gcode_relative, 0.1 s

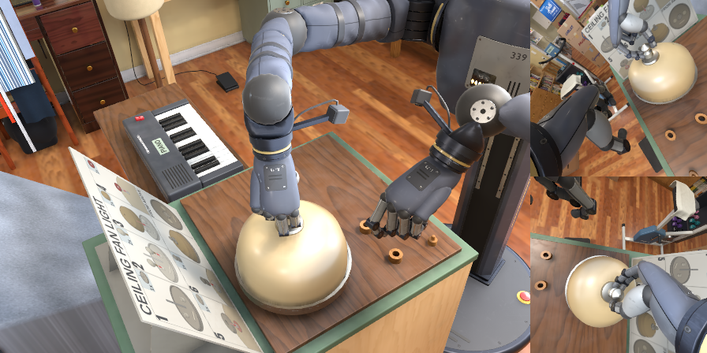R 618 -131 177, -30 -27 -92, 66 63 -40, 23, tips 14 27 125, 24 64 126, 6 65 125, -10 41 58, -21 41 52. L 540 40 184, 0 0 -100, -94 34 0, 32, tips 16 -14 108, 16 -79 109, 6 -44 74, -10 -40 66, -21 -39 60. Camera 1018 266 778, -49 -55 -67, -68 73 -9

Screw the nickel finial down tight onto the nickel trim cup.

T1 G91 G1 X0.1 Y-0.5 Z0.7 A0.0 B-0.1 C-12.1 S7.5
T1 M100 (little) -0.4 0.9 -0.8
T2 G91 G1 X0.0 Y0.0 Z0.0 A0.0 B0.0 C0.0 S32.5
